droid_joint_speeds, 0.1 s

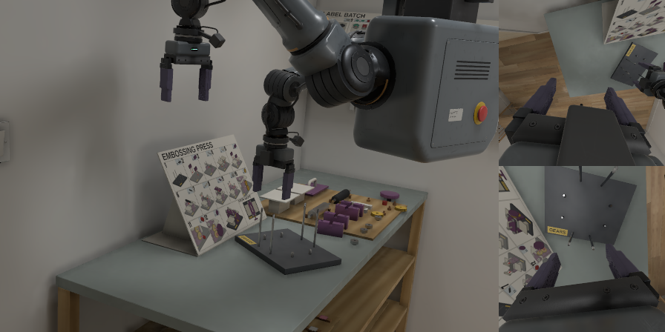R joints 98 3 -112 97 -68 6 82, 413 27 1040, 0 -1 -100, -98 -20 0, 86. L joints -23 139 33 114 -69 40 146, 432 315 1300, 0 0 -100, 0 -100 0, 94. Torso joints 627. Base. Camera -666 1095 1459, 72 -65 -23, -66 -75 8

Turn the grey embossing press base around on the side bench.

[-0.25, -0.03, 0.00, -0.17, 0.03, -0.19, 0.85, 0.09, 0.00, 0.00, 0.00, 0.00, 0.00, -0.01, 0.00, 0.00, 0.002, 0.000, 0.000, 0.00]
